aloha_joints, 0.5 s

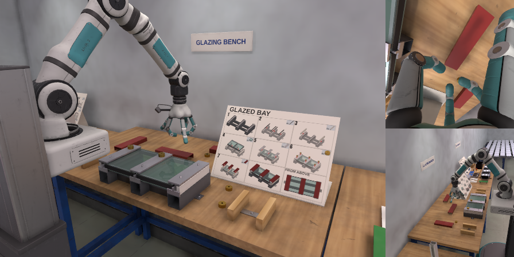R joints 10 32 106 1 42 15, 574 -85 121, -1 1 -100, 90 -43 -1, 37, tips 0 -27 133, 113 -37 130, 16 22 133, -16 22 132, -108 -35 133. Torso joints 753. Base. Camera -368 -769 512, 80 52 -30, 54 -84 -2
[0.170, 0.564, 1.842, 0.014, 0.741, 0.263, 0.24, 0.000, -0.027, 0.133, 0.113, -0.037, 0.130, 0.016, 0.022, 0.133, -0.016, 0.022, 0.132, -0.108, -0.035, 0.133, 0.753, 0.000, 0.000, 0.000]

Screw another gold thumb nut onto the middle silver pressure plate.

[0.252, 0.825, 1.486, -0.001, 0.825, 1.035, 0.24, 0.000, -0.026, 0.133, 0.112, -0.037, 0.129, 0.016, 0.022, 0.132, -0.015, 0.022, 0.132, -0.112, -0.037, 0.129, 0.753, 0.000, 0.000, 0.000]
